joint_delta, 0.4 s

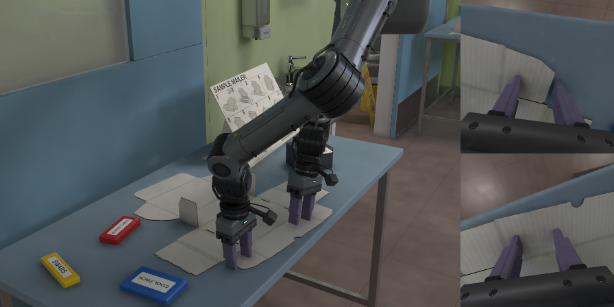R joints 6 -3 -76 76 -3 -70 116, 196 174 870, 11 15 -98, 59 79 19, 49. L joints 32 56 -73 82 -52 -20 71, 347 373 865, -4 -7 -100, 54 84 -8, 49. Torso joints 658. Base. Camera 252 1482 1574, 9 -92 -37, -100 -9 -2

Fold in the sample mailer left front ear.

R502504493495505515502499 L532459491469410479528499 B500500500
